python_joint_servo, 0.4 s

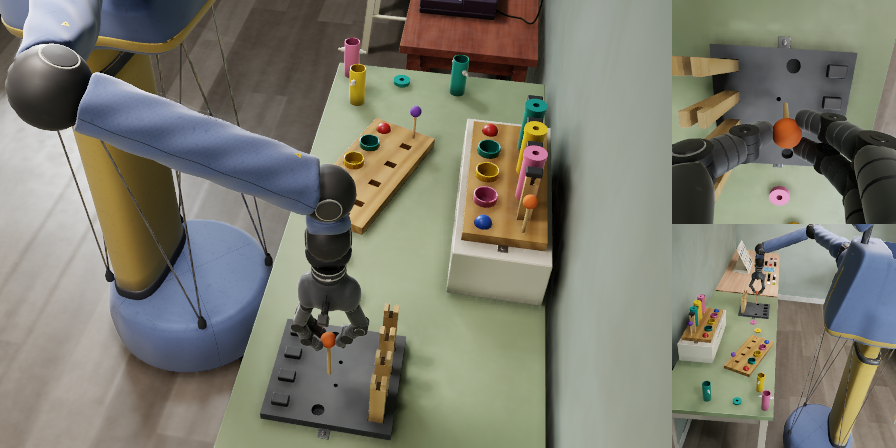R joints 99 70 -123 90 -65 3 -76, 685 -674 173, 1 0 -100, -99 -10 -1, 19, tips 0 -21 176, 15 20 177, -15 20 178. Torso joints 874. Base. Camera 946 -1529 1353, -20 68 -70, 96 29 1
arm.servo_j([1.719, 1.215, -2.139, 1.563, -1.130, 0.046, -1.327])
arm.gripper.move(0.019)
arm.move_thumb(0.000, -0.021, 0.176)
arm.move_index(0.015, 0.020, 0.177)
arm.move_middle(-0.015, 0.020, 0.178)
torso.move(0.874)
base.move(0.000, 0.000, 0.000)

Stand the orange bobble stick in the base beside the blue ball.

arm.servo_j([1.730, 1.219, -2.133, 1.583, -1.146, 0.041, -1.314])
arm.gripper.move(0.004)
arm.move_thumb(0.000, -0.003, 0.168)
arm.move_index(0.015, 0.005, 0.172)
arm.move_middle(-0.015, 0.005, 0.172)
